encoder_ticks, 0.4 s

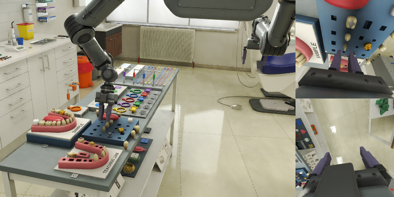R joints 32 -2 -3 69 2 -101 2, 605 -213 305, 0 0 -100, 0 -100 0, 94. L joints -13 49 -18 78 -74 -38 -98, 149 461 86, -37 0 -93, -1 -100 0, 25. Torso joints 785. Base. Camera -1032 -28 690, 91 22 -37, 24 -97 3
2411,2029,2008,2837,2071,895,2069,94,1905,2610,1838,2937,1206,1620,934,25,785,0,0,2048

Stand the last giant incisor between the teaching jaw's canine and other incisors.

2411,2029,2008,2837,2071,895,2069,94,1930,2581,1795,2869,1270,1607,860,25,785,0,0,2048
